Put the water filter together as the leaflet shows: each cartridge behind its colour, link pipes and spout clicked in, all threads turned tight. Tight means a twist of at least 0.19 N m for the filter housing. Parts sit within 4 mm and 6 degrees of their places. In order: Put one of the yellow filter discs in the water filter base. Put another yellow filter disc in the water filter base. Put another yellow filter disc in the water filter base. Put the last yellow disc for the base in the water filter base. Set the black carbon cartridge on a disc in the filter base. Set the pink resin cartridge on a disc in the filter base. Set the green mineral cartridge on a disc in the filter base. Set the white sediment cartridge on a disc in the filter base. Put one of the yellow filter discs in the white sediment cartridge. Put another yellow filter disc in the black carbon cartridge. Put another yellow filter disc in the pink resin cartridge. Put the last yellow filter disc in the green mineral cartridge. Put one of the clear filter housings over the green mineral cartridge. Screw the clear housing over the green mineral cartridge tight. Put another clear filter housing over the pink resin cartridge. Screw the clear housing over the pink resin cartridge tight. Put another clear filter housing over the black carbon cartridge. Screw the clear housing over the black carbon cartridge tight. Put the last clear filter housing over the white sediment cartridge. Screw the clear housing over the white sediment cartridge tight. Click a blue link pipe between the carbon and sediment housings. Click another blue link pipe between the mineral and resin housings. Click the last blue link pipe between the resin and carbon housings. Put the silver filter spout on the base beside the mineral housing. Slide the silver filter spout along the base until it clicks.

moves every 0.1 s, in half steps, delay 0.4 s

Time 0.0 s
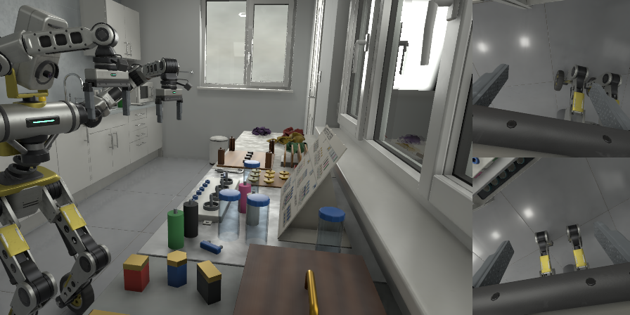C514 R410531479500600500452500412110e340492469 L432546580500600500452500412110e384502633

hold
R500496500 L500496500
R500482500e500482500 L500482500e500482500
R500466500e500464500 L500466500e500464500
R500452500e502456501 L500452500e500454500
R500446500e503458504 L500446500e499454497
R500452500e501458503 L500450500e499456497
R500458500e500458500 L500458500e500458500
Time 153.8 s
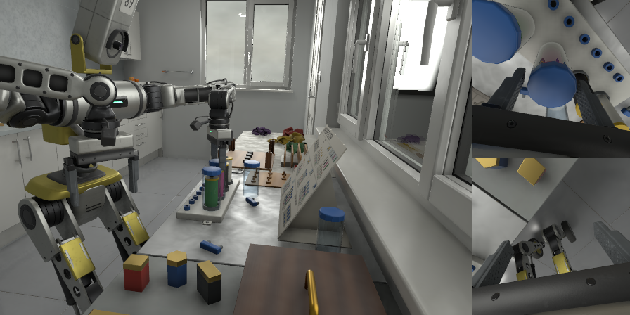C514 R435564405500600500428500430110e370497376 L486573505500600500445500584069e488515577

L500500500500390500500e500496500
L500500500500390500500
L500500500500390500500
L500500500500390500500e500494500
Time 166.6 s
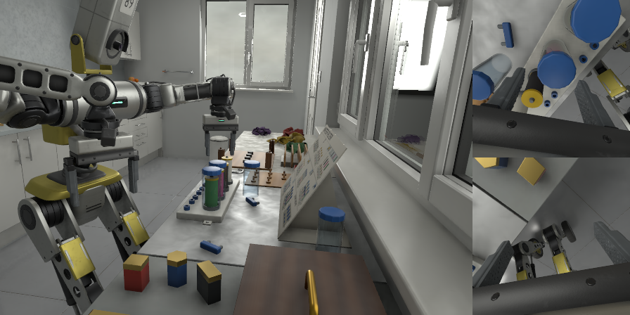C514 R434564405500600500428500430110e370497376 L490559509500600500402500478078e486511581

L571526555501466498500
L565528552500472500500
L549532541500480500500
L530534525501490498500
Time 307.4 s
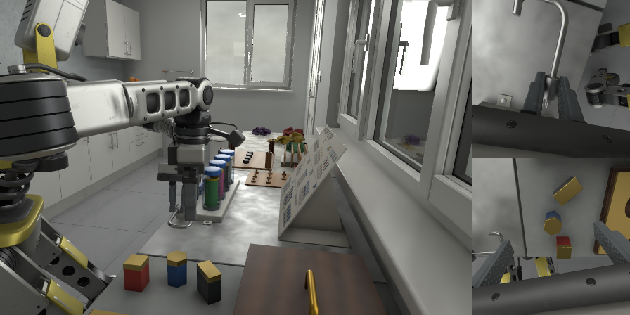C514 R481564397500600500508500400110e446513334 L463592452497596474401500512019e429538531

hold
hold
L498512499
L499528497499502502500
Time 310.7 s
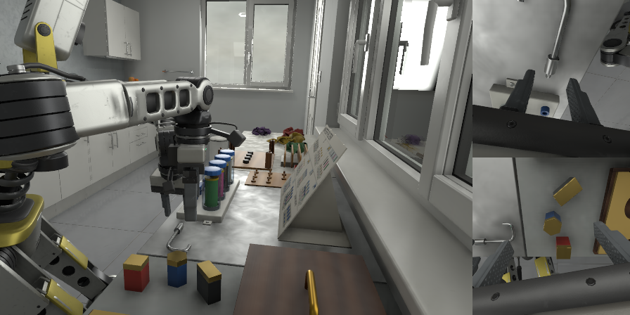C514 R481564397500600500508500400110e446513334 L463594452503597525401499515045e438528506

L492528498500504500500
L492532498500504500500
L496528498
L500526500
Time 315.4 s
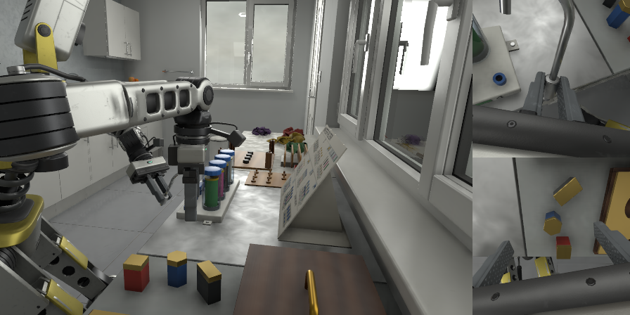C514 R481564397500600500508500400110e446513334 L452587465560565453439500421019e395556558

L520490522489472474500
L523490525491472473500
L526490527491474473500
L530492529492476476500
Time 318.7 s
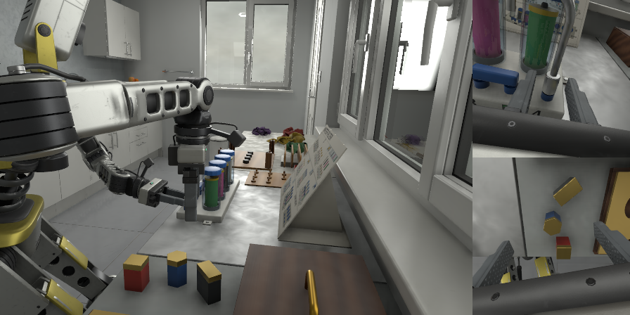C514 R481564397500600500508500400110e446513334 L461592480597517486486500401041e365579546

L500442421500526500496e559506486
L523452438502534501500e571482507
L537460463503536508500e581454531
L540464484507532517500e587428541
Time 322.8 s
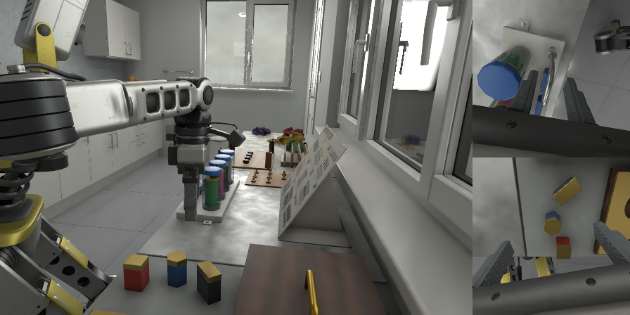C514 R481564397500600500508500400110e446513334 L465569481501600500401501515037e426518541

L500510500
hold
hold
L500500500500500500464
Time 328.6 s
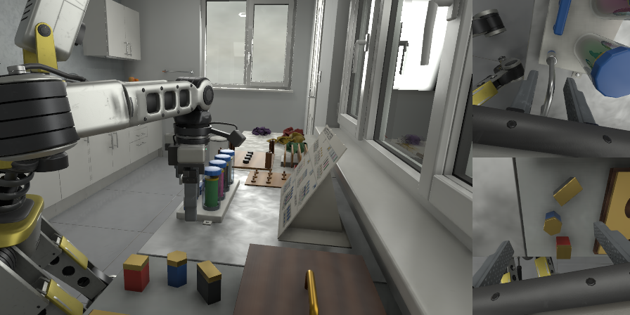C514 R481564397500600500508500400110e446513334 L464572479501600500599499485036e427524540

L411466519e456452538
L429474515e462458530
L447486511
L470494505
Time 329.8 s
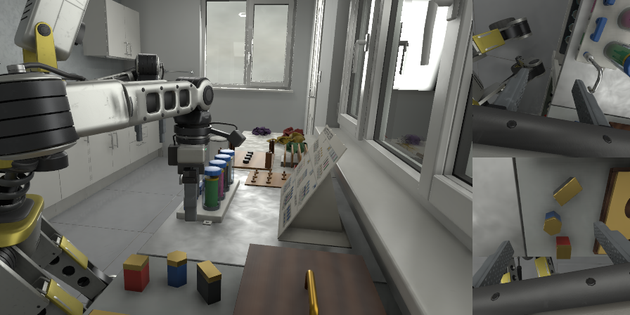C514 R481564397500600500508500400110e446513334 L437549484501600500599499485060e414504552

hold
hold
hold
hold
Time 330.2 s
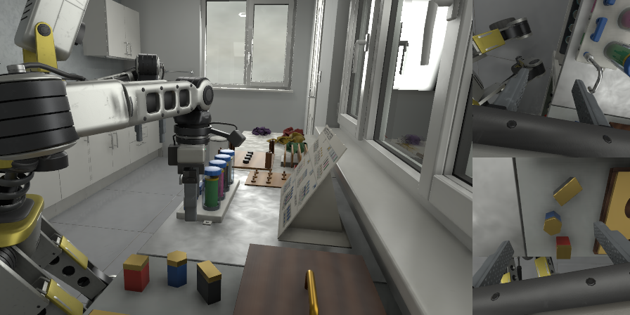C514 R481564397500600500508500400110e446513334 L437549484501600500599499485060e414504552

done
